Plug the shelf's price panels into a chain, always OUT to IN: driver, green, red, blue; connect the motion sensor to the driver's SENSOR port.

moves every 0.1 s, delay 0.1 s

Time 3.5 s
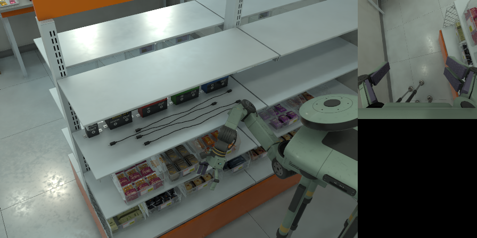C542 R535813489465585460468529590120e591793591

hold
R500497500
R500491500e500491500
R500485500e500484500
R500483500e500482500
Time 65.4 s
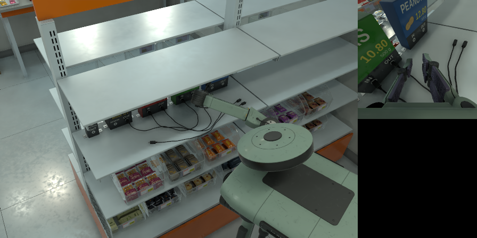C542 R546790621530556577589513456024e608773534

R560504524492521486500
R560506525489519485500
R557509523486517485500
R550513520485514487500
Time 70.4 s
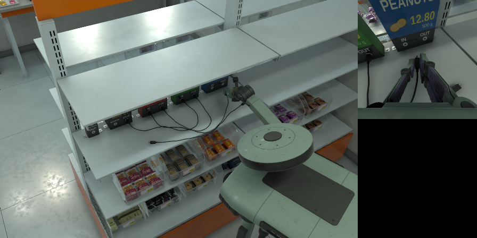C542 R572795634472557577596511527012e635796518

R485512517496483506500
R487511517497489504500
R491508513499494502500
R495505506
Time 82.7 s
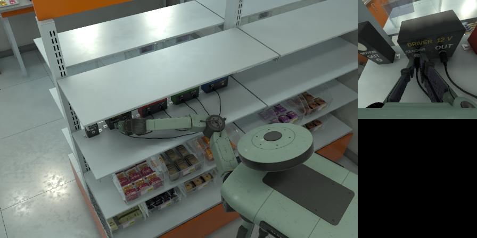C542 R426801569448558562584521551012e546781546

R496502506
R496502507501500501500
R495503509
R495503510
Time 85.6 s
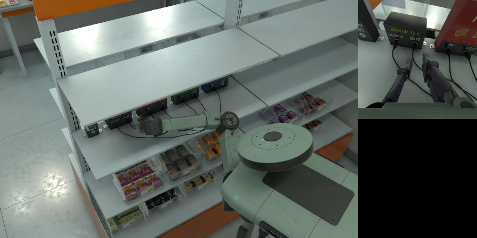C542 R455793563461560570579483559024e561775546

R562495503508494476500
R563496505508494475500
R564497507508494474500
R563497508506494473500
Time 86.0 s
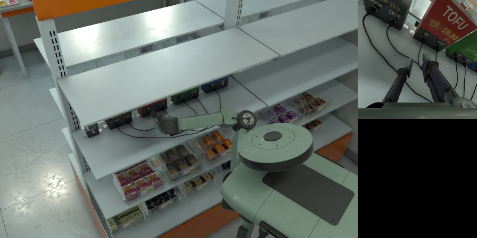C542 R481791564474561575562451561024e580769543

R563498509505494472500
R563499511504493471500e538504487
R561500512503493471500e535511490
R560502514502493470500e535509487
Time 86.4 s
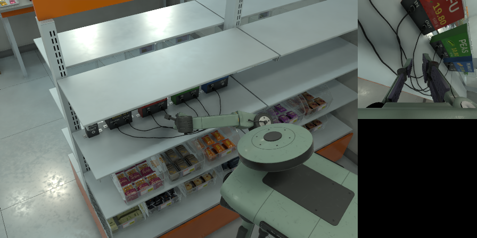C542 R506790568491562578531427561024e598767536

R559502514501493470500e534505483
R557502515500494470500e532501480
R554503515498494472500e528500479
R551505516497494472500e525503482
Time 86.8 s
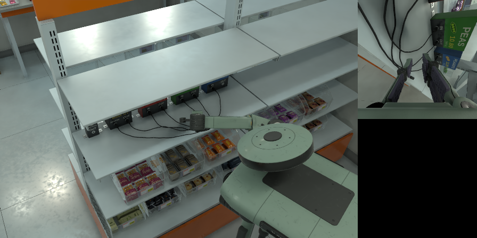C542 R533791575511560579487422561024e616770527

R550506516496494471500e523500481
R547507516494494472500e518501484
R545508516493495472500e515500485
R539510515493495474500e511502490
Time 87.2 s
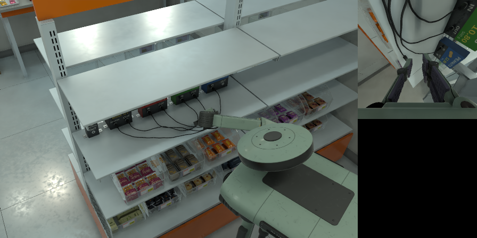C542 R551793581526559577456436564024e623770521

R533512514492496476500e507500493
R524513511492497481500e504503499
R515513507494498486500e500503502
R508510503496498491500e499503503
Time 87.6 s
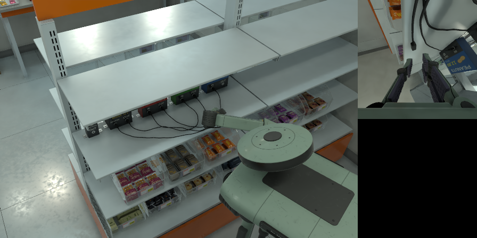C542 R564799587540556572436461566024e626771518

R502504501
R500501500
R500501500500500500500
R500500500
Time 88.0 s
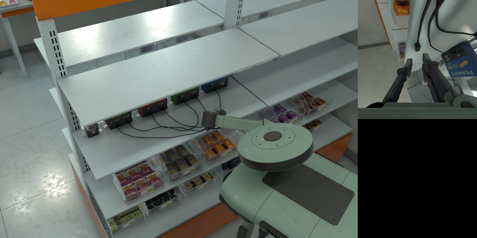C542 R565800587542556572433466566024e626772519

R498502500500502500500
R496507501500505500500
R495511502500506500500
R496511503500505499500
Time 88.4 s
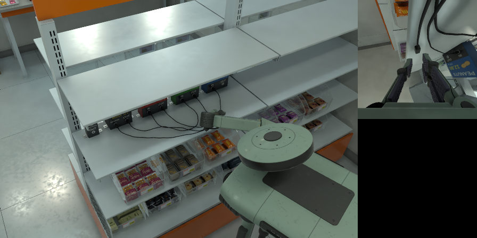C542 R564802587545556570436466569024e624772521

R497510502500503500500
R498509502
R498508502
R498506502
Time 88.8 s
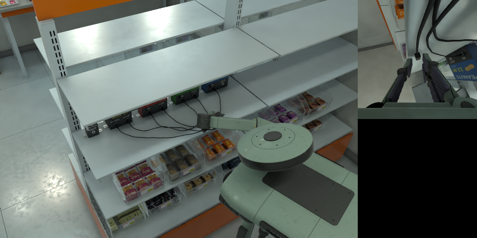C542 R563807589548556568438466571024e621772524

R499504501
hold
R500502500500500500500
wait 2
R500502500500500500476
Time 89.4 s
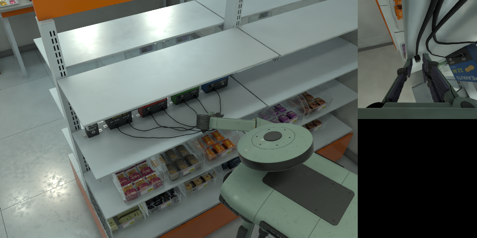C542 R562808589548555568438466571024e620773525

hold
hold
R500501501
hold
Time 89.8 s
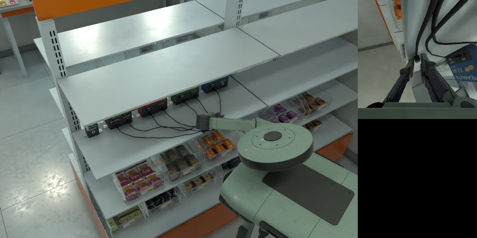C542 R562808589548555568438466571015e620773525

hold
hold
hold
R501499499
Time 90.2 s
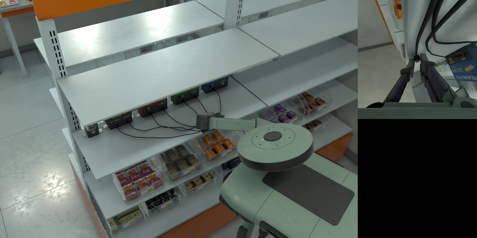C542 R562808589548555568438466571013e620773525

R501495498
R499490498499498500500
R495485498499494499500
R487483497499488497500
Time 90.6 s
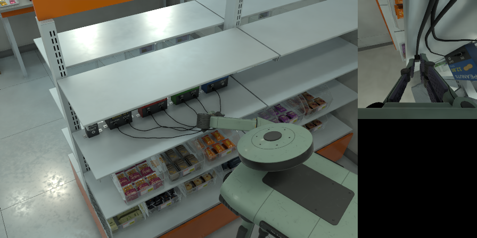C542 R562805588547555569437466570012e621772524

R478484495498484496500e502499498
R470485493497481495500e499504503
R462486491497478494500e496502505
R455487489498476493500e492497506
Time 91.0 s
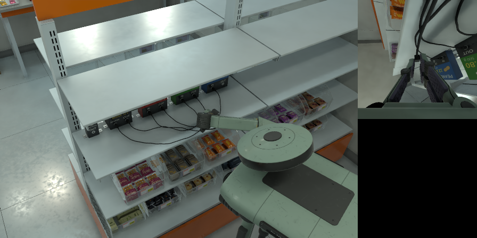C542 R552798586532555577420473553012e621771523

R450489488499475494500e489498509
R448491487499476495500e487504514
R446493486499476495500e482504516
R444494485500477495500e479501516
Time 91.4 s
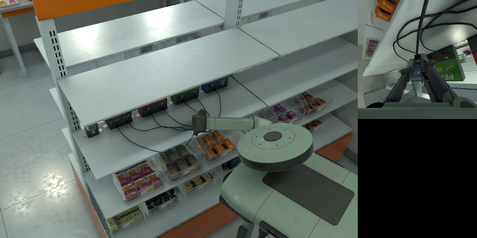C542 R531793580509555583404482522012e616771527

R444494485500479496500
R444496485500480497500
R444497484500481498500
R444498484501482499500e468508520
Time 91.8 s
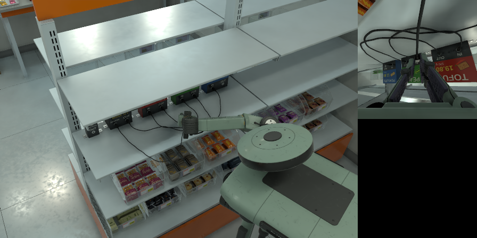C542 R507791573487555582401488492012e606769533

R444499484500484500500e463517524
R444501483500486501500e462512520
R444501483500487502500e462504514
R444500482500488502500e462501511
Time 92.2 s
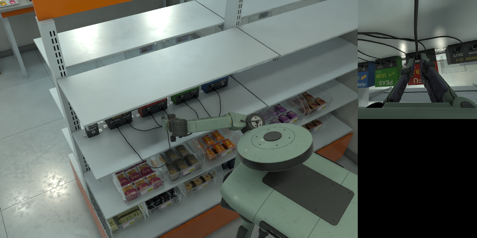C542 R484791566469555578405488471012e591773542

R445502483499489503500
R444503482499490504500
R445503482498491504500
R445504482498492504500
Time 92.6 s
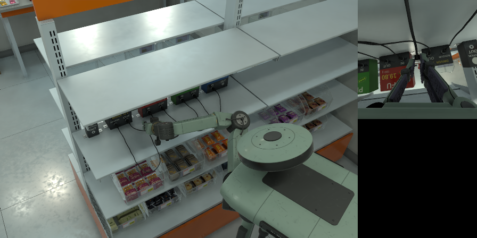C542 R460792559456555571411484457012e573773545

R445505483497494505500
R446506483497495506500e456509500
R446507483496496506500e456512499
R446508484495497507500
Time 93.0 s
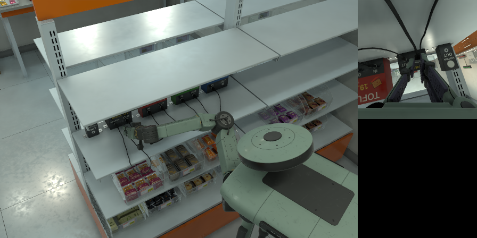C542 R437794551447555565416477451012e555774545

R445509485495498507500
R448510488495499507500
R454511493495500507500
R463511499495500506500
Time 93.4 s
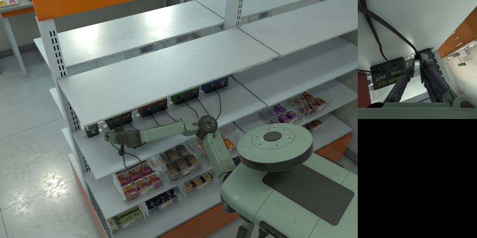C542 R415798545441554559420466451012e536779542

R473510504496500504500
R484507506
R494504505
R500501502500500501500
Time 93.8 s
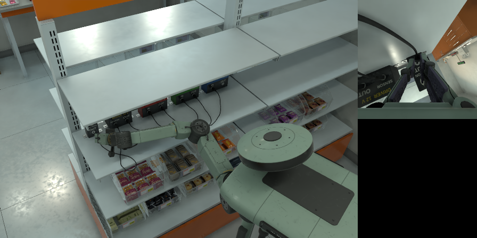C542 R404802546438554557422460453012e527783540

R501500501
hold
R499500502
R496500507
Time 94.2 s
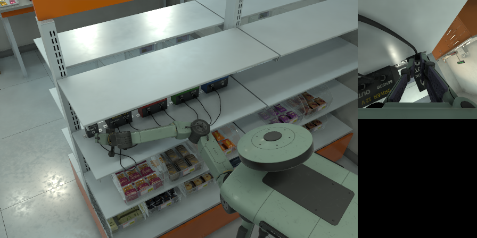C542 R405802546438554557422459453012e527783540

R494499511
R492499514
R493499513
R495500509
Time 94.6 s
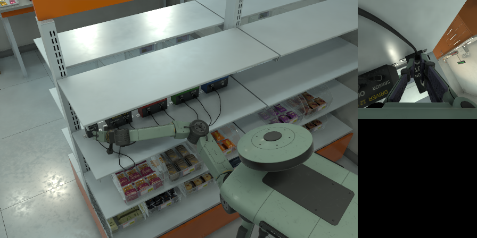C542 R402801551438554557422460453012e526784540

R497500506500500501500
R497499504
R497500505
R497500505
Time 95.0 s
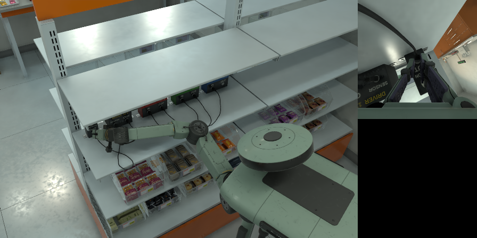C542 R400801553438554557422459453012e525784540

R497500506
R496501508
R495502509
R494502509
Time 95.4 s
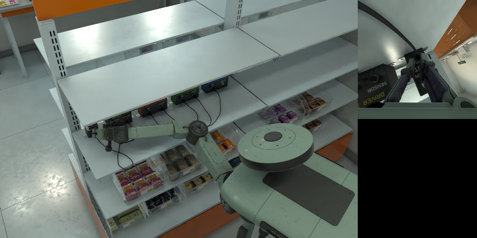C542 R400801554438555556422459453012e525784539

R494502509e497506500
hold
R496502507
R497502505
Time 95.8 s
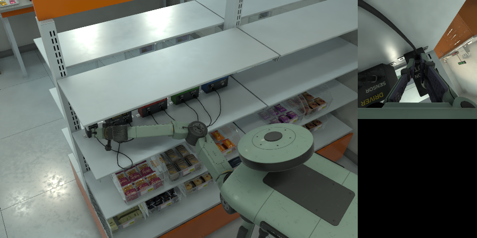C542 R399801555438555556422459453012e524785539

R499502503
R499501501
R500500501
R500500501
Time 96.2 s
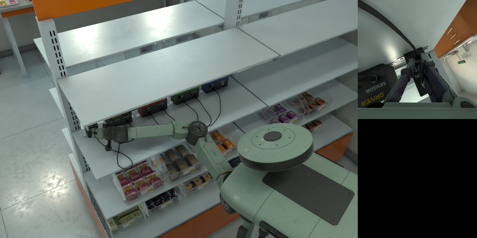C542 R399801555437554556422459453012e524785540

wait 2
R500500500500500500540
R500500500500500500540
R500500500500500500540
R500500500500500500540
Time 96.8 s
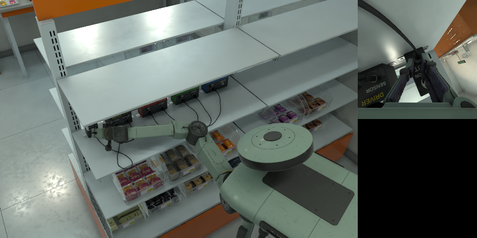C542 R399801555437554556422459453019e525785540

hold
hold
hold
hold
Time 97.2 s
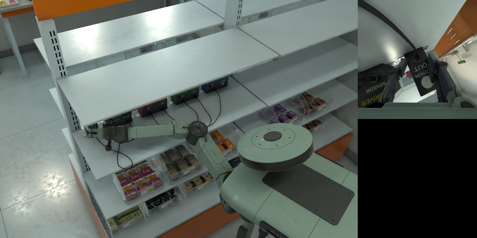C542 R399801555437554556422459453054e525785540

R501499498
R504495493
R508491486
R514486477
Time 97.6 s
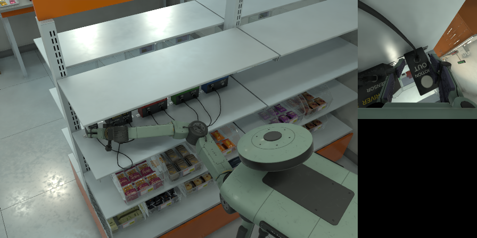C542 R400801554437554556422459453059e525785540

R518482469
R524478460
R528475454
R530474449e506481495
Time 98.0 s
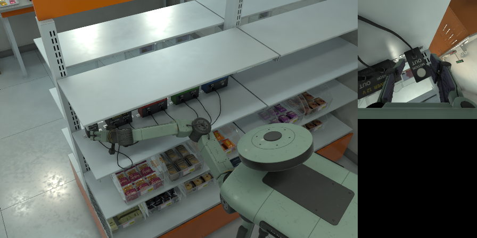C542 R409792539437554556422459452059e530777539

R529475451e496493495
R525479456e492498495
R522482462e493493494
R518485470e496489493
